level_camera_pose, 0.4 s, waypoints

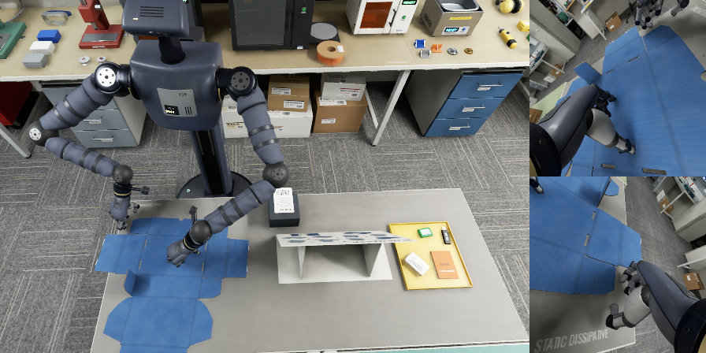R -548 1183 583, 4 99 10, -39 10 -92, 30, tips 16 16 107, 16 78 108, 6 44 74, -10 40 66, -22 39 60. L -314 1173 422, -1 100 -1, 96 1 28, 66, tips 15 10 123, 14 -99 126, 6 -44 72, -10 -40 64, -21 -39 58. Base. Camera 1186, 0 83 56, 100 0 0
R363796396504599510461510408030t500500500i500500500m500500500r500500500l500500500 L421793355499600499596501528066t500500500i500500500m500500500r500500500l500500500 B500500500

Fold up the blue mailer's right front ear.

R368797395504599509461510408030 L422796356500600500596500528051t500495501i501500500
